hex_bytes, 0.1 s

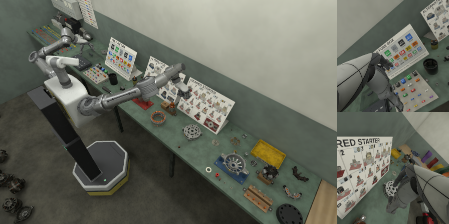R 131 1018 1030, -2 100 -5, 83 -1 -55, 17, tips 16 27 122, 17 74 124, 7 47 80, -11 43 72. L -717 949 1526, 0 100 0, -69 0 -73, 104, tips 9 10 133, 25 -112 135, 6 -113 135, -11 -113 131. Base. Camera 1254, 1 76 66, 100 -2 0

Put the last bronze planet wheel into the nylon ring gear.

805804805800800800D4E8008008008008008008008008008008008008047FA801800800800000800800800800800800800800800800800800800697804
